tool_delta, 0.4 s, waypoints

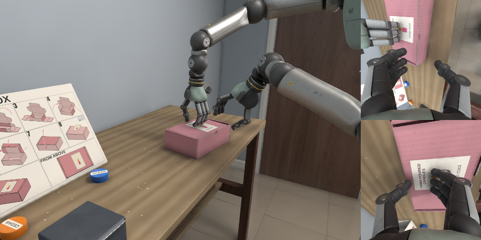R 56 323 1023, -5 100 5, 75 7 -66, 40, tips 0 -29 145, 23 29 146, 0 28 146, -23 28 146. L 170 268 874, -44 83 35, 64 56 -52, 59, tips 0 39 145, 23 -38 147, 0 -38 146, -23 -38 147. Base. Camera 423, 0 30 95, 100 -2 0

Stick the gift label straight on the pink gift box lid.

R518514493508500500501t500500500i500498500m500500500r500500500 L500499502500500500501t500500500i500500499m500500500r500500500 B500500500
